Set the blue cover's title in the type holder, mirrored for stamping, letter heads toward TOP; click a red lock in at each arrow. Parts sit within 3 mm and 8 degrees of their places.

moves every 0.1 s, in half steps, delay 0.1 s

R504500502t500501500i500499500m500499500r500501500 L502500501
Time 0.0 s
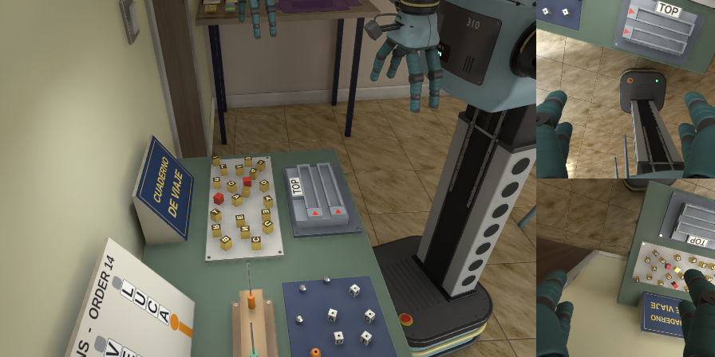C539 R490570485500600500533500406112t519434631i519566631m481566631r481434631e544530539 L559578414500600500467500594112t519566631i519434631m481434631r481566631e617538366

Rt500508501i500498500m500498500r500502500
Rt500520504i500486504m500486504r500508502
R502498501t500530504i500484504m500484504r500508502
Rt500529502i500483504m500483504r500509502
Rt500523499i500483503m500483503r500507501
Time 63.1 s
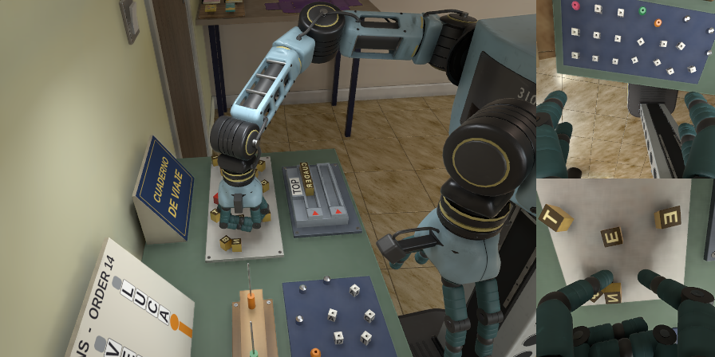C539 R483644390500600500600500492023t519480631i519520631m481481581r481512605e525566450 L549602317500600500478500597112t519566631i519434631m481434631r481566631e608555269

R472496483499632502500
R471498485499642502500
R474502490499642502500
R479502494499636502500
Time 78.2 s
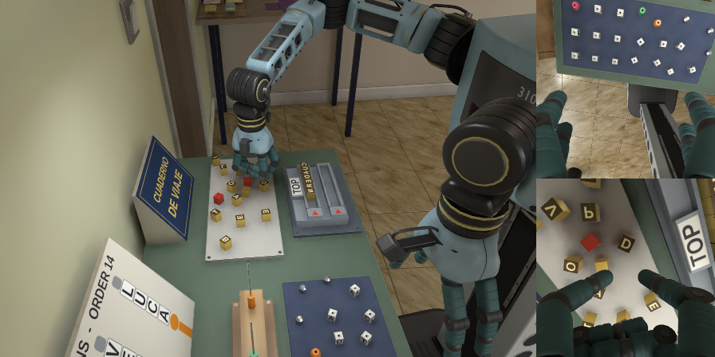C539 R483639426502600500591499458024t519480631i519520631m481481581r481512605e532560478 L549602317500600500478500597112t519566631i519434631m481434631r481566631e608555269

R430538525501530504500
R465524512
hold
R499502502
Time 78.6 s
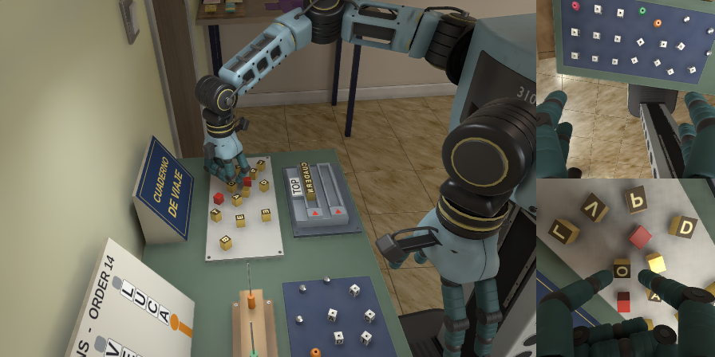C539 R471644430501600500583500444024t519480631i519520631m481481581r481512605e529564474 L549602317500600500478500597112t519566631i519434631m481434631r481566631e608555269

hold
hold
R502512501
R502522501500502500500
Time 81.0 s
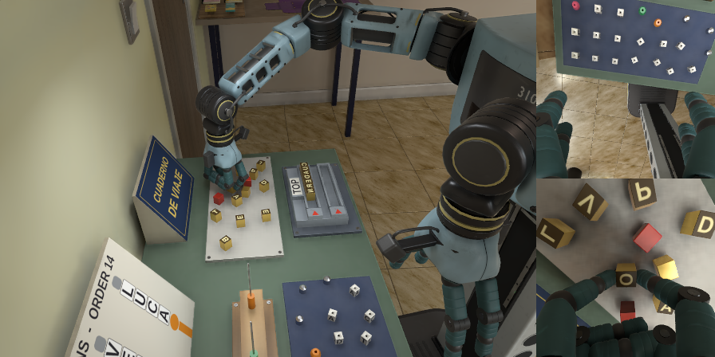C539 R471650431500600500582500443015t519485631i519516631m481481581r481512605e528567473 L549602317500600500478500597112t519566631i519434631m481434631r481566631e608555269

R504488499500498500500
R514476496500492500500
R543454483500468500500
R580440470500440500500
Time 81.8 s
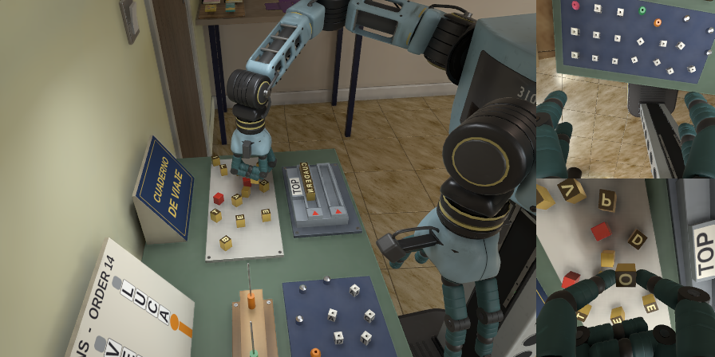C539 R494635421498600500600502496015t519485632i519516631m481481581r481512605e534557483 L549602317500600500478500597112t519566631i519434631m481434631r481566631e608555269

R641492448499472496500e506484502
R632510450
R605518463
R574520474
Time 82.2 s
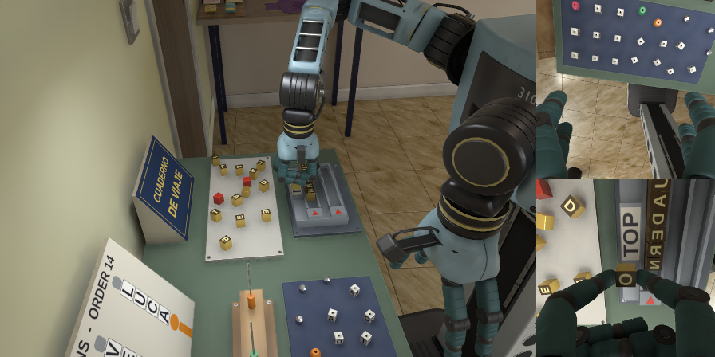C539 R517636412499600500600501509015t519485632i519516631m481481581r481512605e535555482 L549602317500600500478500597112t519566631i519434631m481434631r481566631e608555269

R539514487
hold
hold
hold
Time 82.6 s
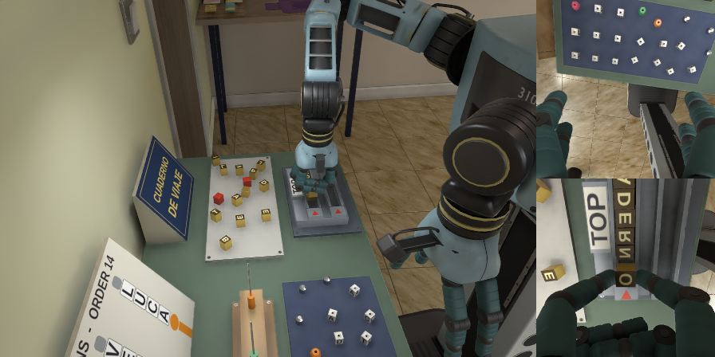C539 R521638411500600500600500508015t519485632i519516631m481481581r481512605e534555481 L549602317500600500478500597112t519566631i519434631m481434631r481566631e608555269

R502508501
R502516501
R501524502
R501526504
R501524504
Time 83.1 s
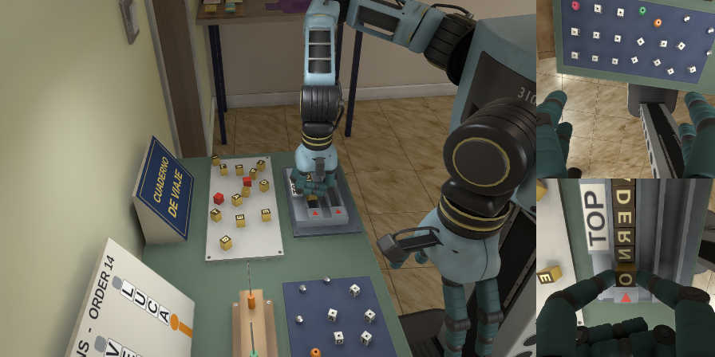C539 R521641411500600500600500508015t519485632i519516631m481481581r481512605e533557480 L549602317500600500478500597112t519566631i519434631m481434631r481566631e608555269

R501522502
hold
hold
R502500501
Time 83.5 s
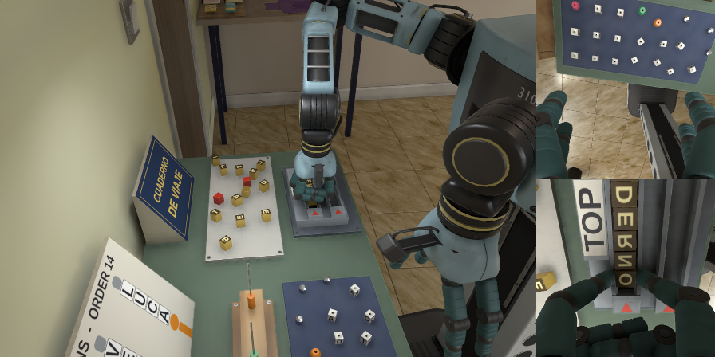C539 R521644411500600500600500508015t519485632i519516631m481481581r481512605e533558480 L549602317500600500478500597112t519566631i519434631m481434631r481566631e608555269

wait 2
Rt500491499i500505500
Rt500486499i500508500
Rt500486498i500509499
Rt500496500i500503500
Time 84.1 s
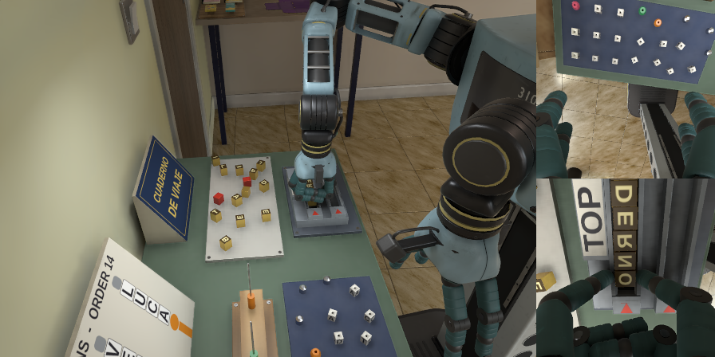C539 R521644411500600500600500508030t519475631i519521631m481481581r481512605e533558480 L549602317500600500478500597112t519566631i519434631m481434631r481566631e608555269

Rt500505500i500498500
Rt500508501
hold
Rt500504500
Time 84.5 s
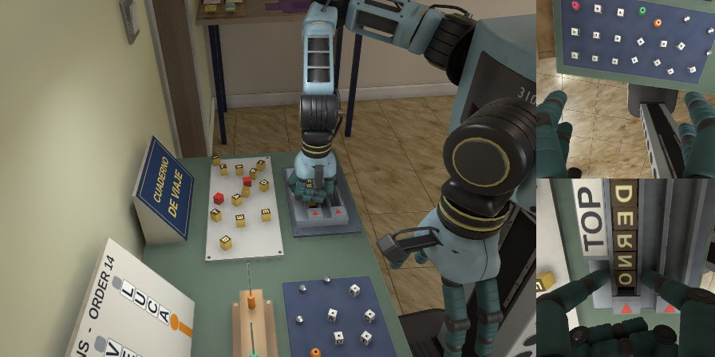C539 R521644411500600500600500508027t519478631i519521631m481481581r481512605e533558480 L549602317500600500478500597112t519566631i519434631m481434631r481566631e608555269

Rt500502500i500499500
hold
hold
R501488502500498500500
R496476505500494500500
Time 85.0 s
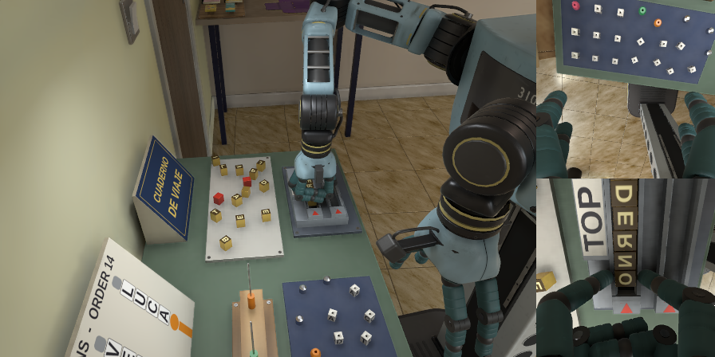C539 R521644411500600500600500509023t519480631i519520631m481481581r481512605e533558480 L549602317500600500478500597112t519566631i519434631m481434631r481566631e608555269

R477458520500480500500
R457450539500462500500
R434460560500442500500
R420480572500430500500e524502538
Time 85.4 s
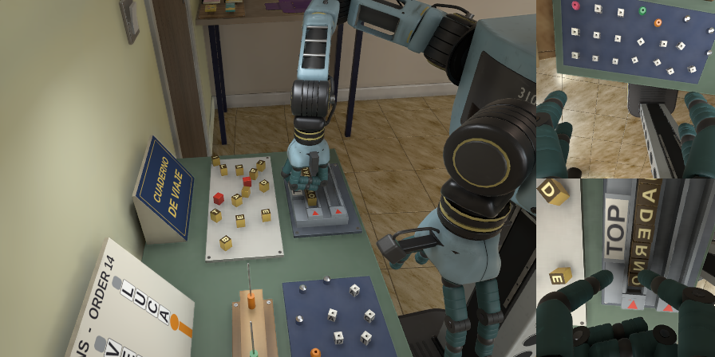C539 R515636416500600500596500528023t519480631i519520631m481481581r481512605e536556486 L549602317500600500478500597112t519566631i519434631m481434631r481566631e608555269

R412516578500426500500
R413542576499428502500
R432552561501442502500
R456546543501460502500
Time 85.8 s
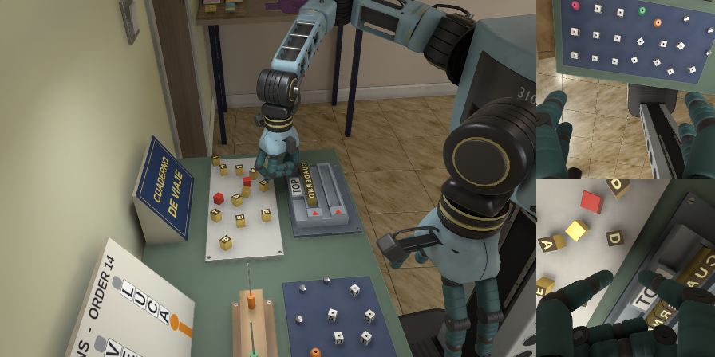C539 R500641429501600499576500564023t519480631i519520631m481481581r481512605e538560490 L549602317500600500478500597112t519566631i519434631m481434631r481566631e608555269

R479528523
R493512510501492502500
hold
hold
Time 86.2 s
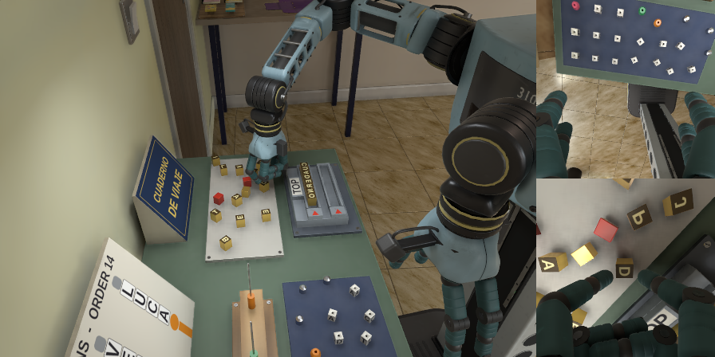C539 R497645432500600500570500571023t519480631i519520631m481481581r481512605e538562490 L549602317500600500478500597112t519566631i519434631m481434631r481566631e608555269

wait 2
R502500499
hold
R502498499
hold
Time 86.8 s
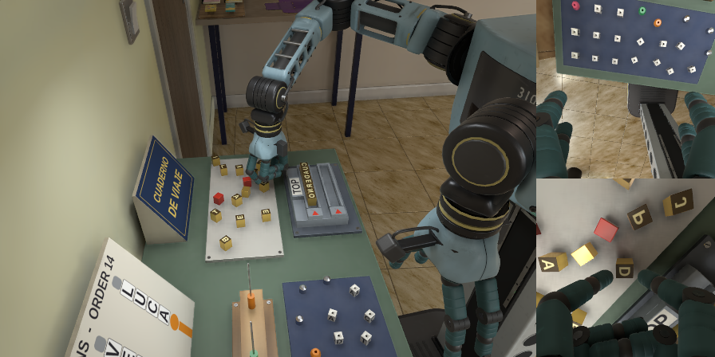C539 R497645432500600500570500571023t519480631i519520631m481481581r481512605e538562490 L549602317500600500478500597112t519566631i519434631m481434631r481566631e608555269

hold
R502510499
R502522499500502500500
R502528499
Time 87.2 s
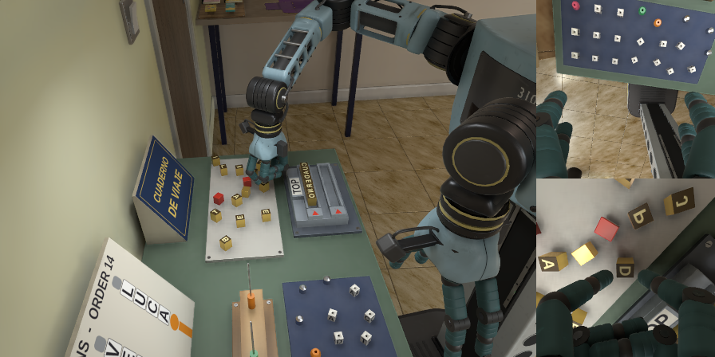C539 R497646431500600500571500571023t519480631i519520631m481481581r481512605e538562489 L549602317500600500478500597112t519566631i519434631m481434631r481566631e608555269

R502524501
R502516501
hold
hold
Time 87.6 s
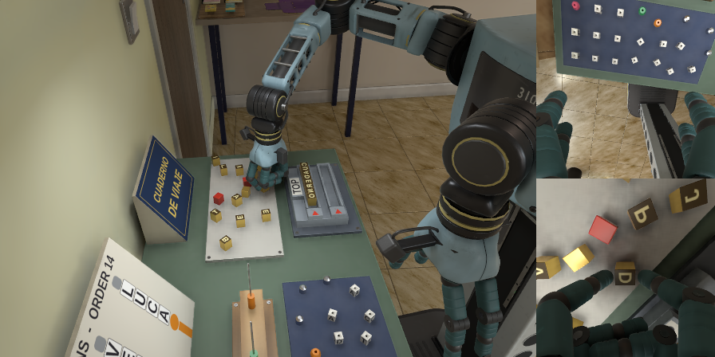C539 R497650431500600500571500570023t519480631i519520631m481481581r481512605e537563489 L549602317500600500478500597112t519566631i519434631m481434631r481566631e608555269

hold
Rt500504500i500496500
hold
Ri500496500
Rt500502500
Rt500503500i500496500
Rt500504500i500495500
Rt500505499i500494499
Ri500493499
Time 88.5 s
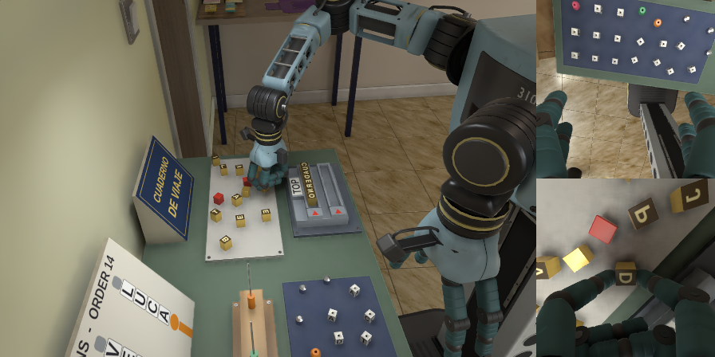C539 R497650431500600500571500570016t519485632i519516632m481481581r481512605e537563489 L549602317500600500478500597112t519566631i519434631m481434631r481566631e608555269

Rt500505498i500492498
Ri500492496
hold
hold
hold
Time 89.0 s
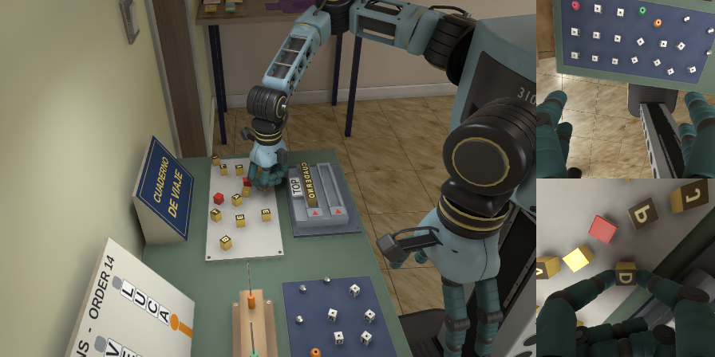C539 R497650431500600500571500570015t519485631i519516631m481481581r481512605e537563489 L549602317500600500478500597112t519566631i519434631m481434631r481566631e608555269

R504488501500502500500
R511474503500506500500
R538454511500520500500
R569440521500538500500
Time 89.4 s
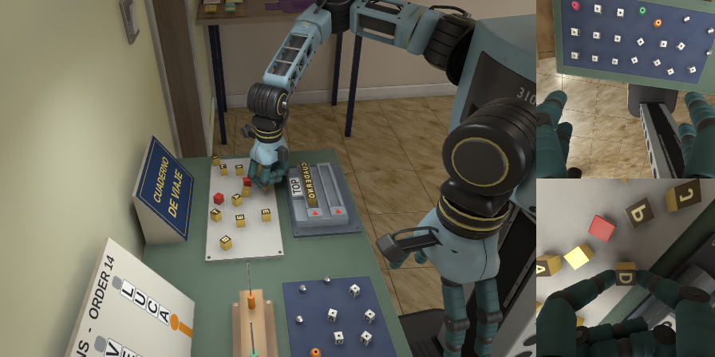C539 R499646432500600500574500568015t519485631i519516631m481481581r481512605e539562491 L549602317500600500478500597112t519566631i519434631m481434631r481566631e608555269

R602434530500556500500e564500571
R621436536500566500500
R628458540500572500500
R624484539501570498500
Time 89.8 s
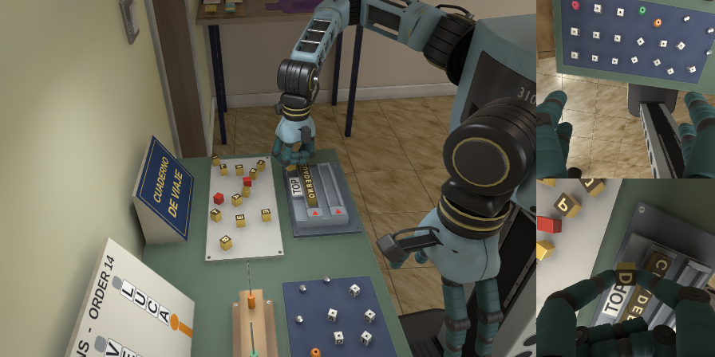C539 R517636437499600500593501537015t519485631i519516631m481481581r481512605e552563504 L549602317500600500478500597112t519566631i519434631m481434631r481566631e608555269

R597506531501556498500
R567516520501538496500
R536514511501520498500
hold
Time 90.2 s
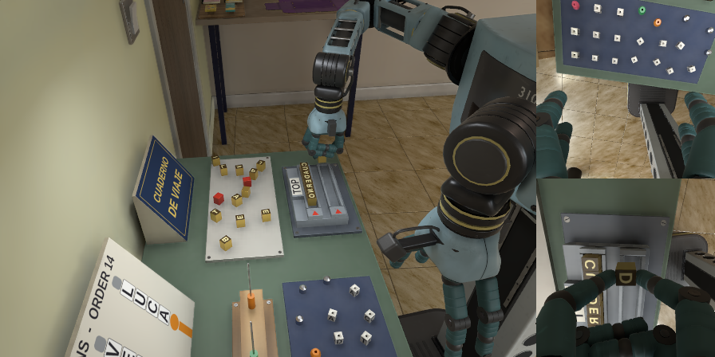C539 R531637442499600500599501511015t519485631i519516631m481481581r481512605e561568511 L549602317500600500478500597112t519566631i519434631m481434631r481566631e608555269

hold
R502498501501500498500
R502498501
hold
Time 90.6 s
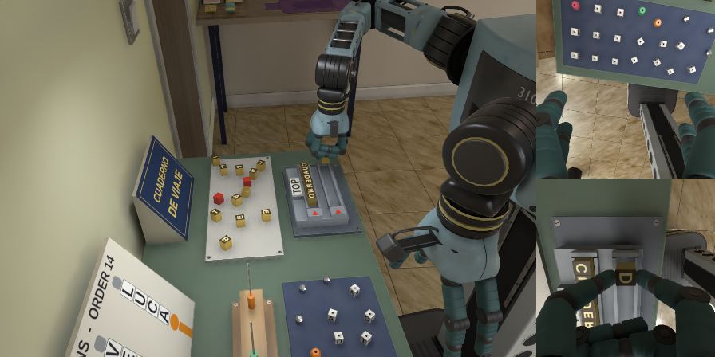C539 R531637442500600500600500510015t519485631i519516631m481481581r481512605e562569511 L549602317500600500478500597112t519566631i519434631m481434631r481566631e608555269

R502500501
R502508501
R502516501502502501500
R502522501
R502526499
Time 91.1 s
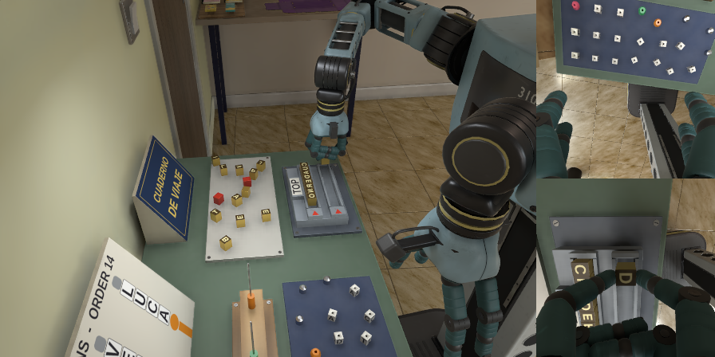C539 R531639442500600501600500509015t519485631i519516631m481481581r481512605e561569510 L549602317500600500478500597112t519566631i519434631m481434631r481566631e608555269

R502526501
R502522501
R502512501
hold
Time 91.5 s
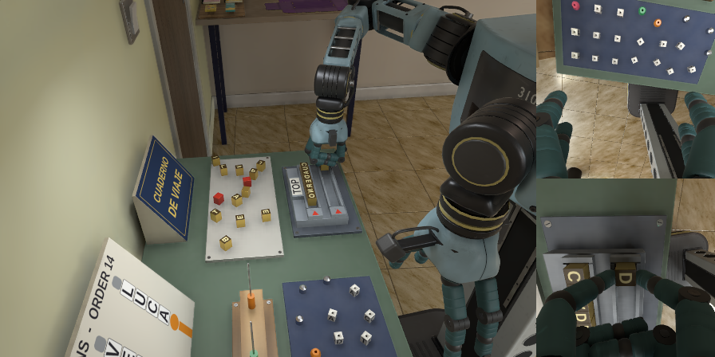C539 R531644442500600501600500509015t519485631i519516631m481481581r481512605e560569510 L549602317500600500478500597112t519566631i519434631m481434631r481566631e608555269

hold
hold
R502500501t500491499i500505500
Rt500486499i500508500
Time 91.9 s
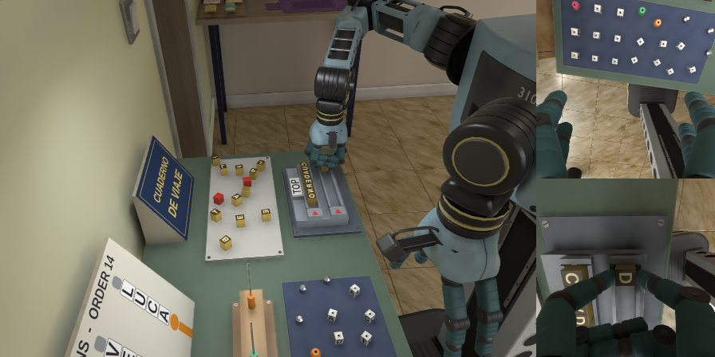C539 R531644442500600501600500509016t519484631i519516631m481481581r481512605e560569510 L549602317500600500478500597112t519566631i519434631m481434631r481566631e608555269

Rt500486498i500509499
Rt500496500i500503500
Rt500505501i500498500
Rt500508501
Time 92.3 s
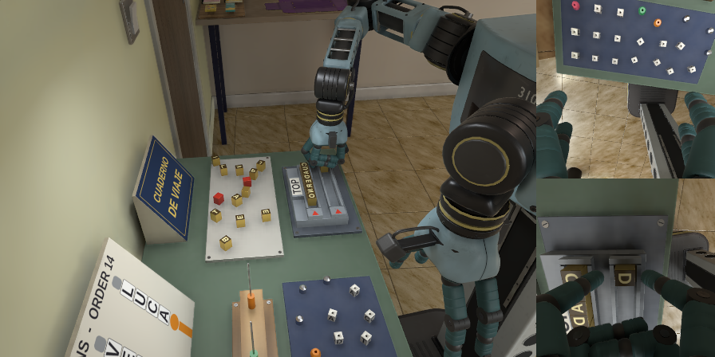C539 R531644442500600501600500509035t519472630i519523630m481481581r481512605e559569510 L549602317500600500478500597112t519566631i519434631m481434631r481566631e608555269

Rt500507500
Rt500504500
hold
hold
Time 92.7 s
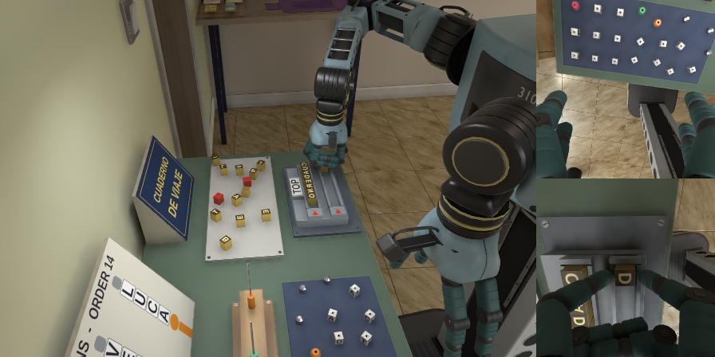C539 R531644442500600501600500509024t519480631i519520631m481481581r481512605e559569510 L549602317500600500478500597112t519566631i519434631m481434631r481566631e608555269

hold
R502488501
R502478499
R499466498
R492462491
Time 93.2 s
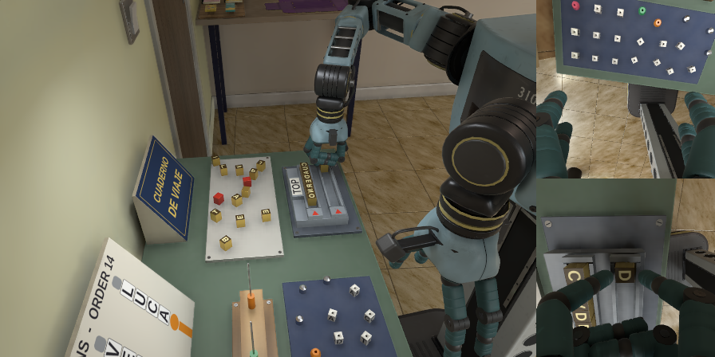C539 R531641442500600501600500509024t519480631i519520631m481481581r481512605e560569510 L549602317500600500478500597112t519566631i519434631m481434631r481566631e608555269

R467470471500498500500
R440482449500496500500
R414492426498494499500
R399496413498494499500
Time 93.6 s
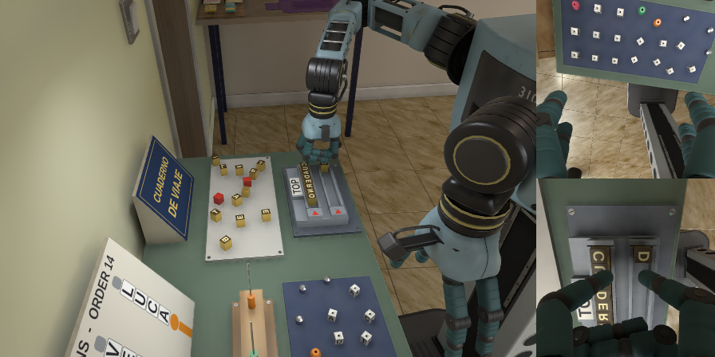C539 R522637435500600501599499511024t519480631i519520631m481481581r481512605e550564503 L549602318500600500478500597112t519566631i519434631m481434631r481566631e608555269

R393498405498494501500
R391500403499494502500
R393500403499494504500
R393504405497494503500
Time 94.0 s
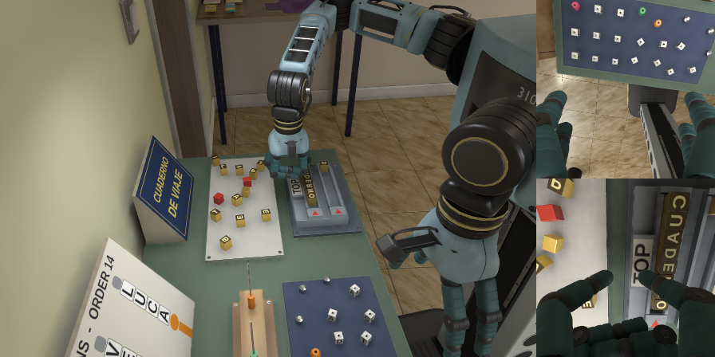C539 R503637418501600501599499514024t519480631i519520631m481481581r481512605e534562484 L549602317500600500478500597112t519566631i519434631m481434631r481566631e608555269

R392518407497494503500
R397534413497494503500
R420540432
R447536455499496504500
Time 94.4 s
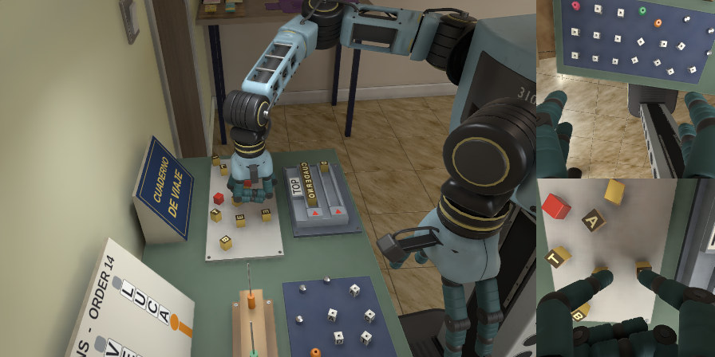C539 R485642402501600500598499518024t519480631i519520631m481481581r481512605e526567464 L549602317500600500478500597112t519566631i519434631m481434631r481566631e608555269

R473524477
hold
hold
hold
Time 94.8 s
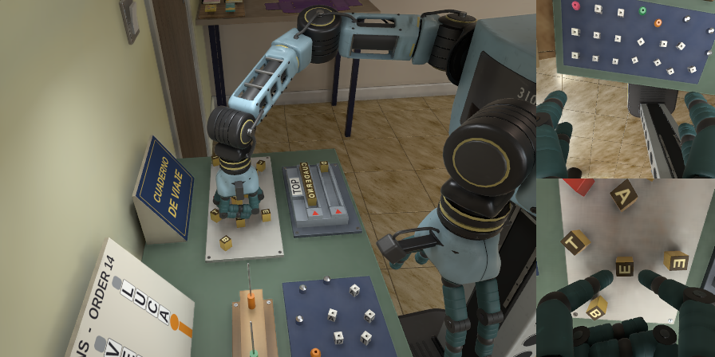C539 R482645399500600500598500519024t519480631i519520631m481481581r481512605e525569459 L549602317500600500478500597112t519566631i519434631m481434631r481566631e608555269

hold
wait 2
R501498504
hold
hold
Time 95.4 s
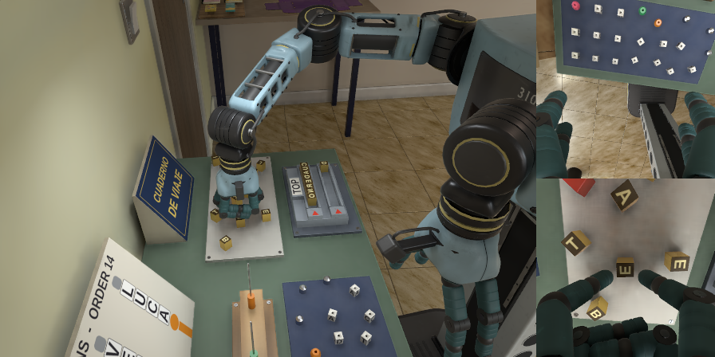C539 R482645400500600500598500519024t519480631i519520631m481481581r481512605e525569460 L549602317500600500478500597112t519566631i519434631m481434631r481566631e608555269

hold
R501510502
R504522501
R504528501
